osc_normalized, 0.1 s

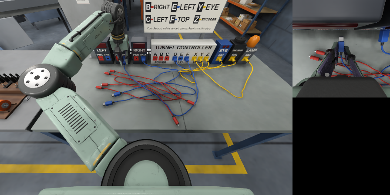R 803 134 60, 14 0 -99, -1 -100 0, 16. Base. Head 0 52. Camera 231 0 428, 62 0 -78, 0 -100 0

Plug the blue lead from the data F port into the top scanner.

[0.032, 0.000, 0.000, 0.000, 0.000, 0.000, 1.00, 0.000, 0.000, 0.000, 0.000, 0.000]
